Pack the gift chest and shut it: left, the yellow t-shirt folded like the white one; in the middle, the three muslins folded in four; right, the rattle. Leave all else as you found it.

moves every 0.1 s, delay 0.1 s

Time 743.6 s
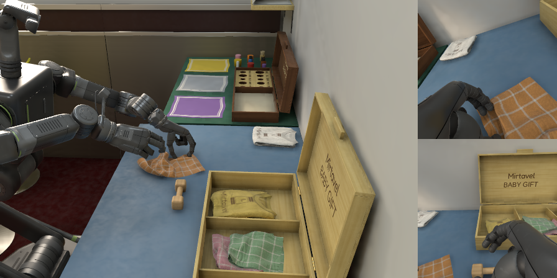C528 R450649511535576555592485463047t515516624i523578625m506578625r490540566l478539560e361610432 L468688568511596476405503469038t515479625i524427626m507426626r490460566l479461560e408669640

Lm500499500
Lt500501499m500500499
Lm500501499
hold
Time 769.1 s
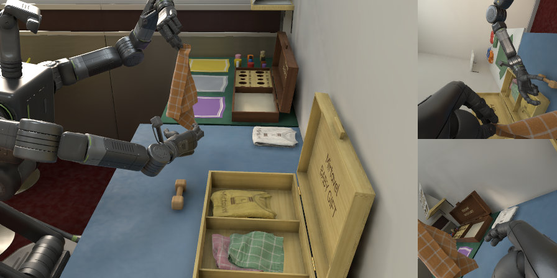C528 R470649540480515597598500521076t515501624i523592626m506592625r490540566l478539560e393613456 L468592583556575465531520593000t512462625i523451625m507449625r490457556l478458551e412616654

hold
R499499500
hold
hold
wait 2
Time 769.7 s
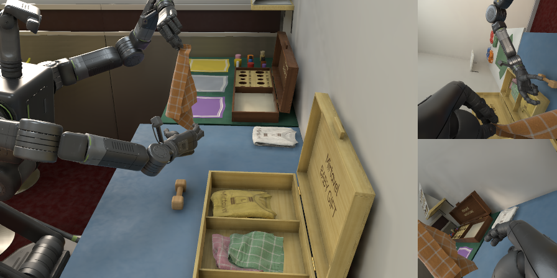C528 R470649540480515597598500521076t515501624i523592626m506592625r490540566l478539560e393613456 L468592583556575465531520593000t512462625i523451625m507449625r490457556l478458551e412616654

L499499499
hold
hold
hold
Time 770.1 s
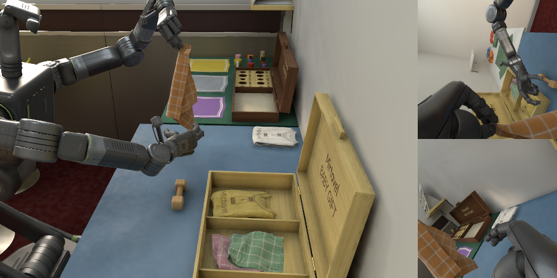C528 R470649540480515597598500521076t515501624i523592626m506592625r490540566l478539560e393613456 L468592583556575465531520593000t512462625i523451625m507449625r490457556l478458551e412616653

hold
hold
hold
hold
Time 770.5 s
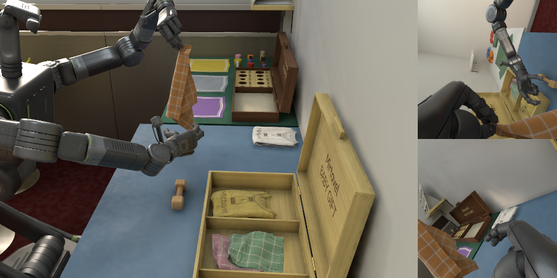C528 R470649540480515597598500521076t515501624i523592626m506592625r490540566l478539560e393613456 L468592583556575465531520593000t512462625i523451625m507449625r490457556l478458551e412616653

hold
hold
hold
hold
